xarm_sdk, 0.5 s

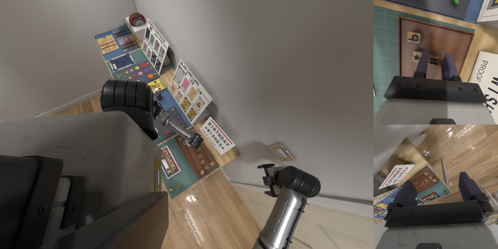R 518 8 1169, 0 0 -100, 0 -100 0, 94. L 205 306 876, -19 38 -91, 89 45 0, 31. Base. Head 85 68. Camera 165 57 1776, 3 37 -93, 100 -9 0
right.set_servo_cartesian([517.5, 8.1, 1168.7, 180.0, 0.0, 0.0])
right.set_gripper_position(850)
left.set_servo_cartesian([205.3, 306.0, 876.0, -180.0, -25.0, 116.9])
left.set_gripper_position(279)
base.move(0.0, 0.0, 0.0)
head.move(85.0, 67.9)

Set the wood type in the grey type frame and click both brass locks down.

right.set_servo_cartesian([517.6, 8.1, 1168.5, 180.0, 0.0, 0.0])
left.set_servo_cartesian([205.7, 307.2, 858.1, -180.0, -25.0, 115.2])
left.set_gripper_position(168)
base.move(-0.1, 0.2, 0.0)
